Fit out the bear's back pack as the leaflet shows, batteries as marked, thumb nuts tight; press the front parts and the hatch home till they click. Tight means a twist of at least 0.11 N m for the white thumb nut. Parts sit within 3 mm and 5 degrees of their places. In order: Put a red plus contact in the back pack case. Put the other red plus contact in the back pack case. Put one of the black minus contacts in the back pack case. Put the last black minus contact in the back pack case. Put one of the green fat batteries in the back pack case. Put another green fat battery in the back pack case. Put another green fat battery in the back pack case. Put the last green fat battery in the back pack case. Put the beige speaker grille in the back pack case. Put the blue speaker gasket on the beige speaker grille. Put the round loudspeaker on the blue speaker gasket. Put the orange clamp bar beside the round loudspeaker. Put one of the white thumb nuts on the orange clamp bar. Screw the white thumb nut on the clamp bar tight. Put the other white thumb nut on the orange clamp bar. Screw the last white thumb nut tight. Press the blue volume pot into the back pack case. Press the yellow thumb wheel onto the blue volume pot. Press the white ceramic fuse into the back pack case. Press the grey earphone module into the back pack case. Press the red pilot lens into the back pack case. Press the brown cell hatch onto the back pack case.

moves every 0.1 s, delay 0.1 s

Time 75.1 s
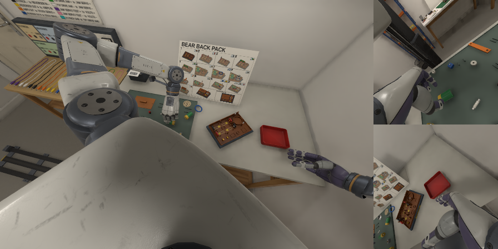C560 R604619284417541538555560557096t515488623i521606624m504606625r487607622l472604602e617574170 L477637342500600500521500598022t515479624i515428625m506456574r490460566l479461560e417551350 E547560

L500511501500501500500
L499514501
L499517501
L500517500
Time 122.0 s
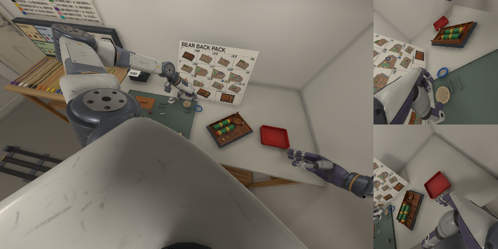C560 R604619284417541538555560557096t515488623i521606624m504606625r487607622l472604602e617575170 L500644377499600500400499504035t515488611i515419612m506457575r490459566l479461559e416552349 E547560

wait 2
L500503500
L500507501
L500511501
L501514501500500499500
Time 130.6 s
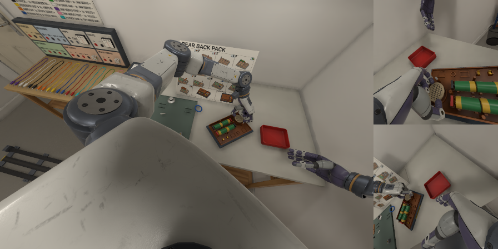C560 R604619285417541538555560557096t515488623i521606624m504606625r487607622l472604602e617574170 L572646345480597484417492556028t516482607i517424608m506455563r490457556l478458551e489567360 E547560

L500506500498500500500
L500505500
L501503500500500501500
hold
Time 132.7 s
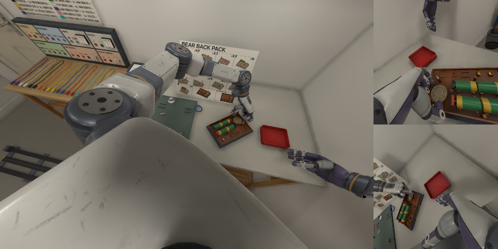C560 R604619284417541538555561557096t515488623i521606624m504606625r487607622l472604602e617574170 L573645345479596481417493556032t516485608i516422608m506455563r490457557l478459551e490568359 E547560

L501477500m500500506r500503504
L500485500m500501505r500502504
L500494500m500501504l500499503
hold
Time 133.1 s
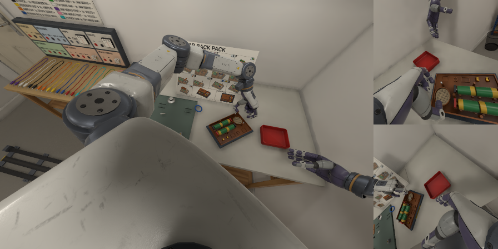C560 R604619285417541538555560557096t515488623i521606624m504606625r487607622l472604602e618574170 L573636346479596481417493556030t516484608i516422608m506456572r490460563l478461556e488563361 E547560

Lm500500501r500500502l500500502
hold
L498500501t500494499i500508500l501501501
L492501503500502500500t501489499i501512500
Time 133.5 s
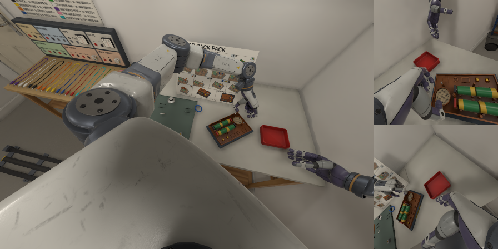C560 R604619284417541538555560557096t515488623i521606624m504606625r487607622l472604602e617574170 L573636346479596481417493556029t516484608i516422608m506457574r490460566l478460559e488563360 E547560

L483503505501505500500t501488499i501512500
L473505509502508501500i501505500
L462506513502511501500t501496500i501505500
L452508516503514502500t500496500
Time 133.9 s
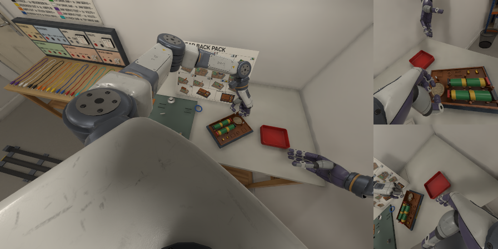C560 R604619284417541538555560557096t515488623i521606624m504606625r487607622l472604602e617574170 L565637349477596485422492562011t517471607i518435608m506457574r490460566l479461559e484563362 E547560

L444510518504516502500t499505499i500503499
L439511520504517502500t500504500i500501500
L439511520504517501500t500502500i500501500r500499500
L444510518503516501500t501496499i501503499m500500499r500499499
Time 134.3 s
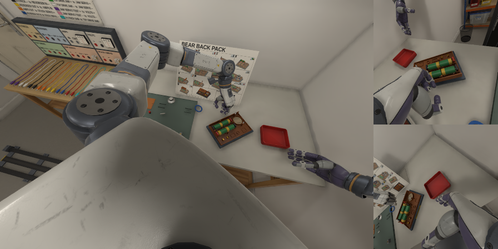C560 R604619284417541538555560557096t515488623i521606624m504606625r487607622l472604602e617574170 L542641357473596495438487578011t517473606i518438608m506457574r490460566l479461559e471562364 E547560

L452508515503514501500t501494498i501505498m500500497r500500497l500500498
L464506512502510501500t500496500i499499500m500500501r499500500l500500501
L474505509502507501500t500499500i499500500m500500501r500500501l500500501
L484503505501505501500t499500501i499497501m500500502
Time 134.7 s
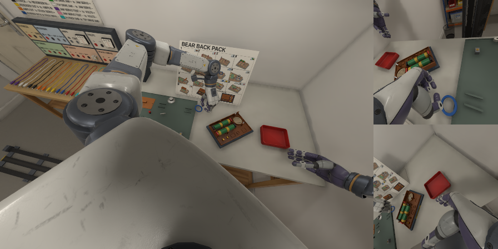C560 R604619284417541538555560557096t515488623i521606624m504606625r487607622l472604602e618574170 L524644363473596504453483587005t518468606i518440607m506457573r490460565l479461559e459561364 E547560

L491501503t500500501
hold
hold
hold
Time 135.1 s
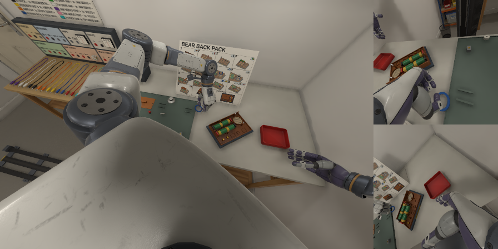C560 R604619284417541538555560557096t515488623i521606624m504606625r487607622l472604602e617574170 L520645364472596505456482588006t518468607i518438608m506457574r490460566l479461559e456560364 E547560

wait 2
L500504500
L500508500
L500512500e506502500
L501514501
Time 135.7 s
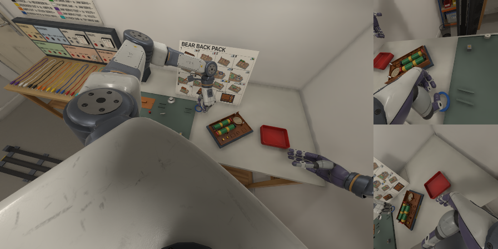C560 R604619284417541538555560557096t515488623i521606624m504606625r487607622l472604602e618574170 L520647364472596506456482588006t518468607i518438608m506457574r490460566l479461559e456561364 E547560

L501516501
L500518500501500500500
L500514499
L500511500
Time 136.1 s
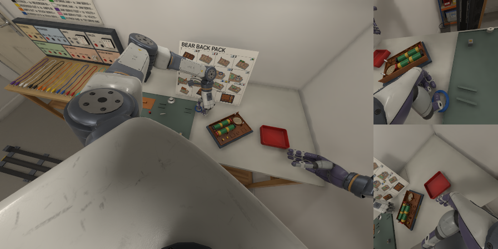C560 R604620284417541538555560557096t515488623i521606624m504606625r487607622l472604602e617575170 L520654364472596506456482588006t518468607i518438608m506457574r490460566l479461559e459564363 E547560

L500507500
L500504500
L500502500
hold
hold
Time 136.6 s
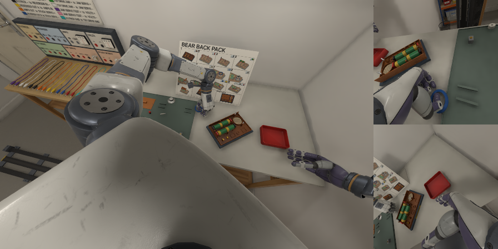C560 R604619285417541538555560557096t515488623i521606624m504606625r487607622l472604602e617575170 L521656364473596506456482588005t518468607i518439607m506457574r490460566l479461559e460565363 E547560

hold
L500501500i500500501
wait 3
L499501501t500495499i500505500
Lt500495500
Lt500496500i501505500
Lt500498500i501505500
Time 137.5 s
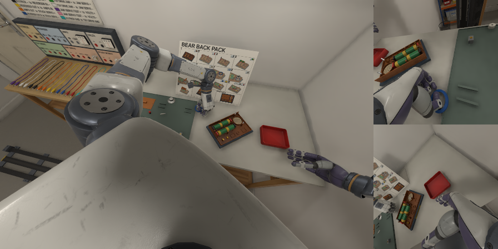C560 R604619285417541538555560557096t515488623i521606624m504606625r487607622l472604602e617575170 L520656364473596506456482588000t518464606i518443608m506457574r490460566l479461559e460565363 E547560

Li501505500
Lt500503500i500501500
Lt500500498i500502498m500500499r500500499l500500499
Lt500497498i500504498m500500497r500500497l500500498
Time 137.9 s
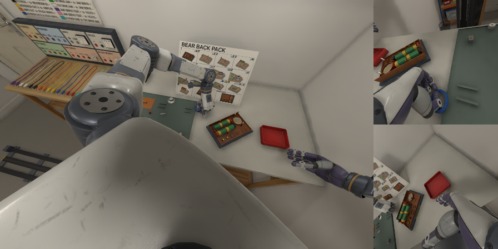C560 R604619285417541538555560557096t515488623i521606624m504606625r487607622l472604602e617575170 L520656364472596506456482588000t518464606i519446608m506457574r490460566l479461559e460565363 E547560

L500500500t501495498i501505498m500500497l501500497
Lm500500497r500500497
Lt501494498i501505497m500500497r500500497l501499498
Li501506496m500500497r500500497l500500498
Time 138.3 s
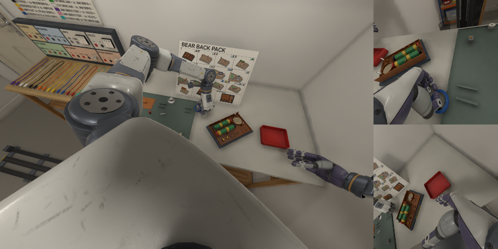C560 R604619284417541538555560557096t515488623i521606624m504606625r487607622l472604602e617575170 L520657364472596506456482588000t518464606i520447608m506457570r490460562l479461556e460565363 E547560

Lt500493497m500500497r500500497l500500498
L500499500m500500497r500500497l500500498
L500494500
L501486500m500500497r500499498l500499498
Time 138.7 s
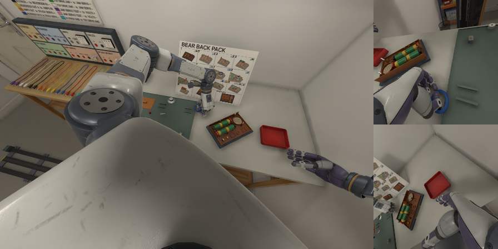C560 R604619284417541538555560557096t515488623i521606624m504606625r487607622l472604602e617575170 L520656364472596506456481588000t518464606i520447608m506457566r490460559l479460554e460565363 E547560

L505476498499499499500
L512470496498496497500
L526473490497492495500m500499499r499499499l500499499
L542479484497489493500
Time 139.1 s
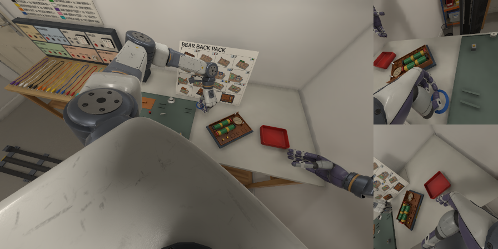C560 R604619285417541538555560557096t515488623i521606624m504606625r487607622l472604602e617575170 L524646363475597504452484586000t518464606i520447608m506457564r491459557l479460552e458562364 E547560

L552486480497487491500
L556490479497486490500m500499499r500499499l500499499
L557493477497485489500
L557493477497485489500
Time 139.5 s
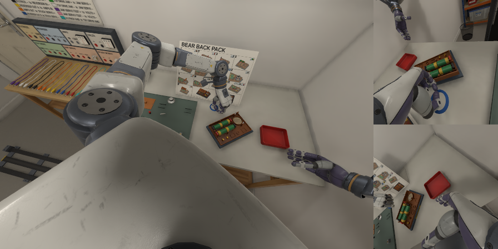C560 R604620284417541538555561557096t515488623i521606624m504606625r487607622l472604602e617575170 L545641355487599496436495576000t518464606i520447608m506455563r490458556l478458551e463562364 E547560

L556494477498485489500e524503499
L556495478499486489500e525503498
L550502480500487490500
L540510484500489492500
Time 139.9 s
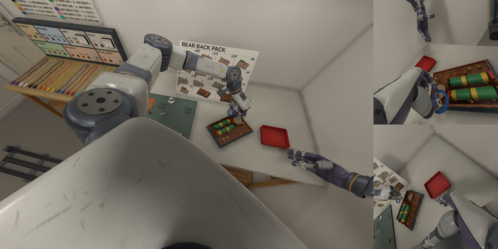C560 R604619284417541538555561557096t515488623i521606624m504606625r487607622l472604602e617575170 L569638345503600493422507562000t518464606i520447608m506455562r490458556l478458551e473564363 E547560

L524517490500493495500
L510520496500497497500
L502517500
L500511500
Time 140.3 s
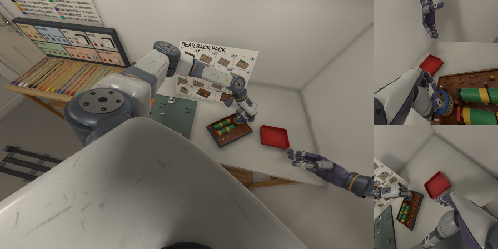C560 R604619284417541538555560557096t515488623i521606624m504606625r487607622l472604602e617575170 L578645342509599493417512555000t518464606i520447608m506455562r490458556l478458551e480568361 E547560

L500505500
hold
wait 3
L500500501500500499500
L500501501498500498500
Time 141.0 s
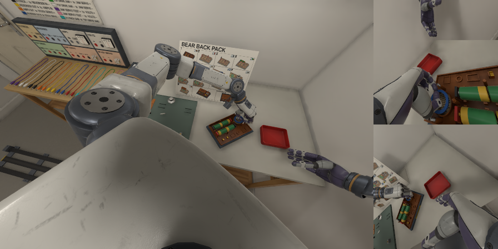C560 R604619284417541538555560557096t515488623i521606624m504606625r487607622l472604602e617575170 L578647342510599493417512555000t518464606i520447608m506455562r490458556l478458551e480570361 E547560

L500502500497500498500
L500504500
L500506500
L500506500
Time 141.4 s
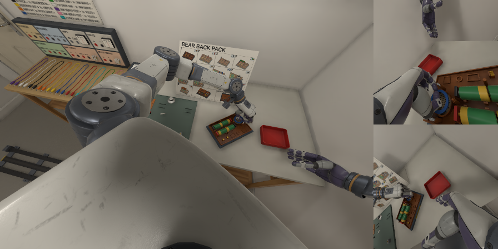C560 R604619284417541538555560557096t515488623i521606624m504606625r487607622l472604602e617575170 L578647342512599490418515555000t518464606i520447608m506455562r490458556l478458551e479572360 E547560

L500505500
L499503500
hold
L499500501
